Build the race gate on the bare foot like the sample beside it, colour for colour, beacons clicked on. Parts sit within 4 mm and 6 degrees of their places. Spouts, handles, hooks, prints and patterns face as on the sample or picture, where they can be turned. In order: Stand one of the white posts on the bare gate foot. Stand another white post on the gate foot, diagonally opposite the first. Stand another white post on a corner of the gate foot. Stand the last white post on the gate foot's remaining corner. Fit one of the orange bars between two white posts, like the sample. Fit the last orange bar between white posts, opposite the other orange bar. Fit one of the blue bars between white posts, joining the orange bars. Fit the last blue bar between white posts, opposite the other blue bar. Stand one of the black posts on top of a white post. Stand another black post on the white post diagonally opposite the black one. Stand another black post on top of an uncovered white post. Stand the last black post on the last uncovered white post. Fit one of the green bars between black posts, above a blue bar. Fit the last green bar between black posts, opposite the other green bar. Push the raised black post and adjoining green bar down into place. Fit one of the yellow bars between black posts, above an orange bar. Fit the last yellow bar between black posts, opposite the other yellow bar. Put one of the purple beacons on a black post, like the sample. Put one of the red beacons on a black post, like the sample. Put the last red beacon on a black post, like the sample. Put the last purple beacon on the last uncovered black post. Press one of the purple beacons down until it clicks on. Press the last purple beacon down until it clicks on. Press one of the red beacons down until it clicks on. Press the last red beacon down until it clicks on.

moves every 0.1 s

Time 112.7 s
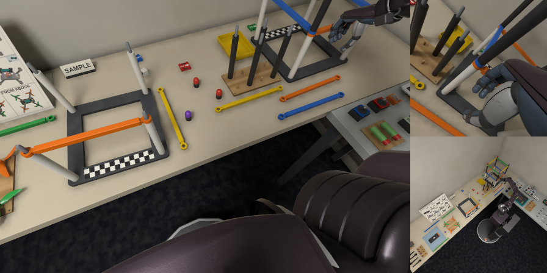C560 R593593378499600500458500591027t513519604i518559605m503559605r489559602l477561592e601547291 E477560

R505559506
R503558505
R501556504
R500549503
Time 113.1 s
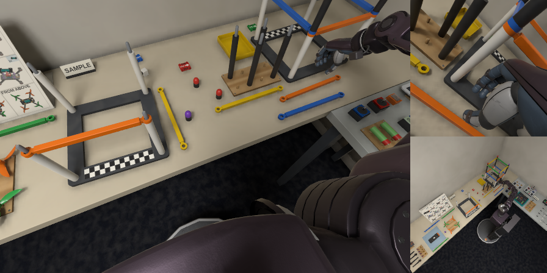C560 R594616380500600500458500591027t513519604i518559605m503559605r489559602l477561592e597548297 E477560

R499538502e488517515
R498524501e493516508
R499511500e496509503
hold
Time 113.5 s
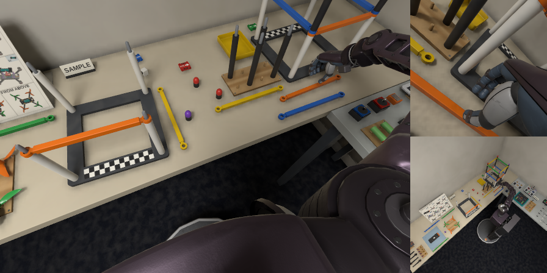C560 R594625381500600500458499591027t513519604i518559605m503559605r489559602l477561592e593553301 E477560

hold
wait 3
R498499498
R497498498
R498498499
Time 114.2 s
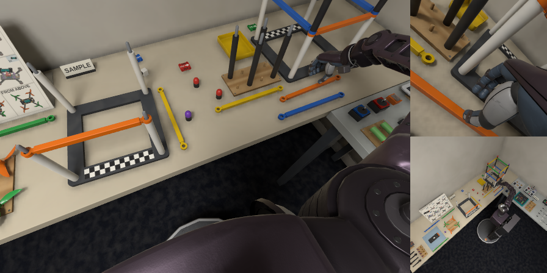C560 R594625380500600500458500591027t513519604i518559605m503559605r489559602l477561592e594553301 E477560

hold
hold
hold
R499506498
R499514497500501499500
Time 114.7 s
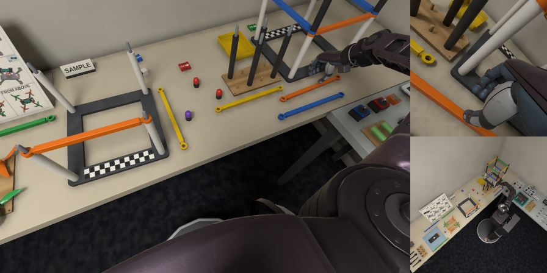C560 R594625380499600500458499591027t513519604i518559605m503559605r489559602l477561592e593553301 E477560

R499519497
R498518498
R499516499
R499515499e495515504
